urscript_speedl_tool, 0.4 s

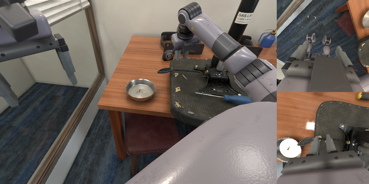R 201 318 611, 12 93 35, 97 -18 14, 24. L -182 173 210, 0 100 0, 81 0 59, 94. Camera 493, 0 67 75, 100 0 0

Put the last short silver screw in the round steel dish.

speedl(in_tool([0.030, 0.156, 0.071, -0.38, 0.11, 1.42]), a=5) # right
rq_move(189) # right
speedl(in_tool([0.000, 0.000, 0.000, 0.00, 0.00, 0.00]), a=5) # left
rq_move(0) # left
